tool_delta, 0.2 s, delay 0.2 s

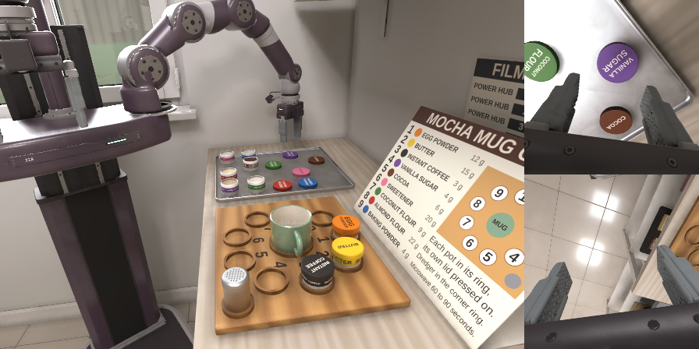R -327 106 442, 0 100 0, 80 0 61, 94. L 90 348 1107, 0 100 -2, 72 1 69, 68. Base. Camera 436, -2 41 91, 100 5 0

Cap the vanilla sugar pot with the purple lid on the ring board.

R500500500 L508508524498501501500 B500500500
